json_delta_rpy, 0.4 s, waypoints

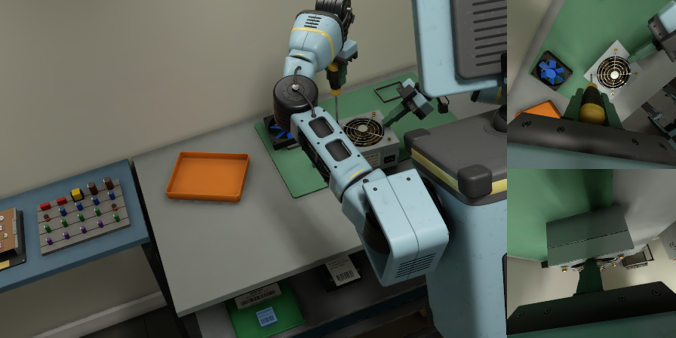R 552 21 113, 3 80 -60, -100 3 0, 0. L 614 145 265, -1 -1 -100, -88 -48 1, 31. Base. Camera -572 575 1235, 69 -10 -71, -26 -96 -13

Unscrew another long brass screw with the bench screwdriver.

{"right": {"position": {"x": 0.1, "y": -0.5, "z": -7.9}, "rotation": {"roll": -0.9, "pitch": 0.4, "yaw": 0.0}}, "left": {"position": {"x": 3.5, "y": 4.0, "z": -3.0}, "rotation": {"roll": 0.2, "pitch": 0.2, "yaw": 53.8}, "grip": 0.00}, "base": {"forward": -0.1, "left": 0.1, "turn_left": 0.0}}
